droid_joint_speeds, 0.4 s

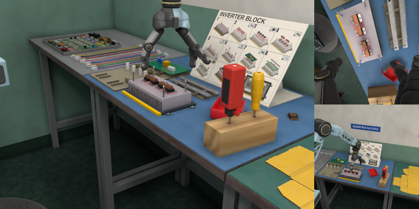R joints 33 30 4 102 -4 49 -1, 621 -332 146, -3 -1 -100, 90 -44 -3, 139, tips 0 -82 176, 30 124 157, 0 80 179, -30 119 162. Torso joints 460. Base. Camera -87 -1140 457, 58 71 -40, 78 -63 0

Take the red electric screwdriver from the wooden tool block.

[0.05, -0.11, -0.12, -0.21, 0.10, 0.32, 0.23, 0.26, 0.000, 0.020, 0.001, 0.000, 0.000, 0.000, 0.000, -0.034, -0.001, 0.000, 0.000, 0.000, 0.000, 0.000, 0.000, 0.000]
